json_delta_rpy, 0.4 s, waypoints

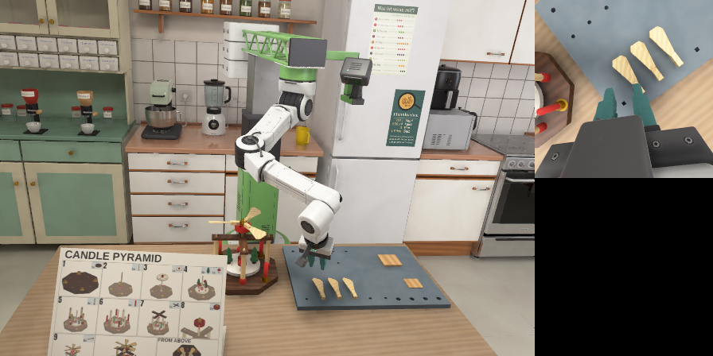R 826 -83 138, -35 29 -89, 64 77 0, 26. Base. Camera 1811 -602 834, -88 30 -36, 30 95 6

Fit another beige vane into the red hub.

{"arm": {"position": {"x": 12.2, "y": 23.8, "z": -65.2}, "rotation": {"roll": 1.6, "pitch": 2.0, "yaw": 27.4}}, "base": {"forward": 0.2, "left": -0.1, "turn_left": 0.0}}
